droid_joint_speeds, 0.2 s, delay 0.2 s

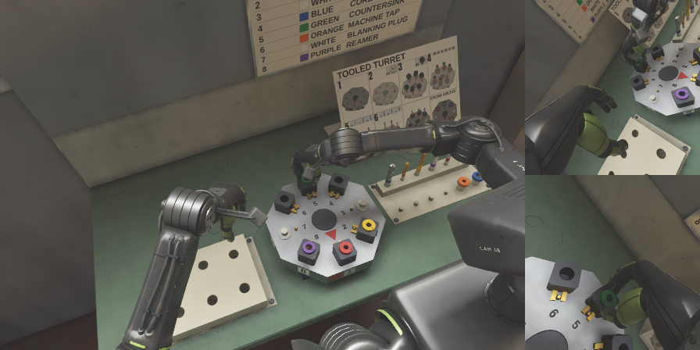R joints 83 11 -82 88 -128 75 -123, 532 76 123, 0 0 -100, 93 38 0, 29, tips 15 25 124, 24 68 125, 6 68 125, -10 41 56, -22 41 52. L joints 119 85 -89 121 103 -77 9, 380 313 276, 0 0 -100, -86 51 0, 58, tips 15 -10 125, 24 -83 126, 6 -83 125, -10 -40 66, -21 -40 59. Torso joints 468. Base. Camera -42 339 929, 61 -15 -78, -34 -93 -10

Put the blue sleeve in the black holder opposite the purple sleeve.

[0.12, 0.17, 0.09, 0.18, 0.15, 0.11, -0.04, 0.53, 0.000, 0.000, 0.000, 0.000, 0.000, 0.000, 0.000, 0.000, 0.000, 0.000, -0.002, 0.018, 0.005, -0.005, 0.020, 0.00, -0.01, 0.00, 0.00, 0.00, 0.00, 0.01, 0.39, 0.000, 0.000, 0.000, 0.000, 0.000, 0.000, 0.000, 0.000, 0.000, 0.000, 0.000, 0.000, 0.000, 0.000, 0.000, 0.000, 0.000, 0.000, 0.00]
